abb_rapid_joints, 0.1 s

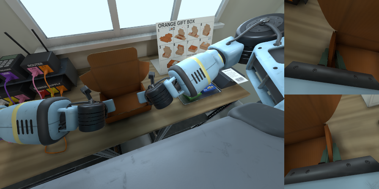R joints 129 33 -122 131 38 -74 111, 483 -134 27, 65 2 -76, 3 -100 0, 9. L joints 109 28 -100 127 35 -93 104, 479 80 35, 67 1 -74, 3 -100 1, 21. Torso joints 400. Base. Head -18 53. Camera 185 -23 447, 57 -19 -80, -31 -95 0
T_ROB_R: MoveAbsJ [128.7,33.3,-122.4,130.7,37.9,-73.8,111.2], vmax, fine, tool0;
T_ROB_R: g_MoveTo 9.0;
T_ROB_L: MoveAbsJ [109.0,28.2,-100.1,127.2,34.8,-92.5,103.9], vmax, fine, tool0;
T_ROB_L: g_MoveTo 20.7;
Set_torso [400.3];
Set_base [0.0,0.0,0.0];
Set_head [-18.0,53.0];

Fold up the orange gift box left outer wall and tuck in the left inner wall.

T_ROB_R: MoveAbsJ [127.4,33.1,-123.3,129.9,36.4,-73.1,111.6], vmax, fine, tool0;
T_ROB_R: g_MoveTo 0.1;
T_ROB_L: MoveAbsJ [109.5,29.0,-100.0,127.4,35.6,-92.7,103.1], vmax, fine, tool0;
T_ROB_L: g_MoveTo 0.0;
Set_base [0.0,0.1,0.0];
Set_head [-17.9,53.0];
